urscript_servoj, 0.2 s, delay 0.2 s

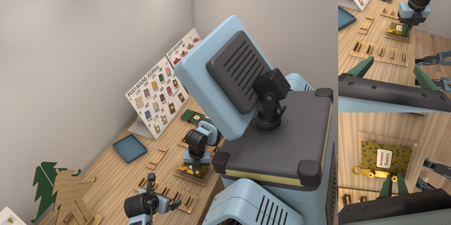R joints 58 32 -67 123 52 -105 144, 330 -115 48, -1 -1 -100, -92 -39 1, 15. L joints 46 46 -41 124 -98 70 -36, 367 105 133, 0 -70 -71, -100 0 1, 110. Torso joints 473. Base. Camera 3 605 1056, 41 -66 -64, -88 -47 -7
servoj([1.0183, 0.5510, -1.1658, 2.1397, 0.9054, -1.8381, 2.5163]) # right
rq_move(221) # right
servoj([0.7982, 0.8101, -0.7106, 2.1640, -1.7171, 1.2297, -0.6290]) # left
rq_move(0) # left
set_torso([0.473])
set_base([0.000, 0.000, 0.0000])

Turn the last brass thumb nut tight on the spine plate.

servoj([0.9535, 0.5219, -1.0890, 2.1455, 0.8605, -1.8930, 2.9008]) # right
rq_move(255) # right
servoj([0.7996, 0.8112, -0.7087, 2.1670, -1.7164, 1.2306, -0.6269]) # left
set_torso([0.472])
